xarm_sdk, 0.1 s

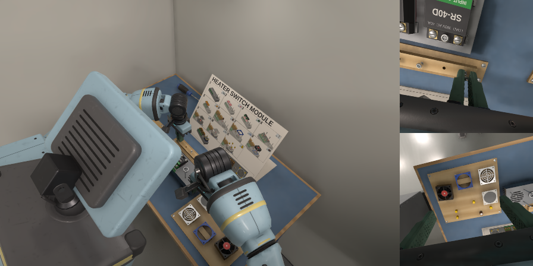R 407 -145 238, 0 0 -100, 0 100 0, 110. L 588 236 40, 1 0 -100, 1 100 0, 8. Base. Camera 146 -379 973, 44 48 -76, 77 -64 4
right.set_servo_cartesian([407.0, -145.5, 237.9, -180.0, 0.0, 180.0])
right.set_gripper_position(850)
left.set_servo_cartesian([588.5, 235.6, 40.5, -179.9, 0.5, 179.5])
left.set_gripper_position(61)
base.move(0.0, 0.0, 0.0)

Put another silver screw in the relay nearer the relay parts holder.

right.set_servo_cartesian([406.9, -145.5, 237.9, -180.0, 0.0, 180.0])
left.set_servo_cartesian([580.1, 232.4, 82.5, -179.9, 0.5, 179.5])
left.set_gripper_position(0)
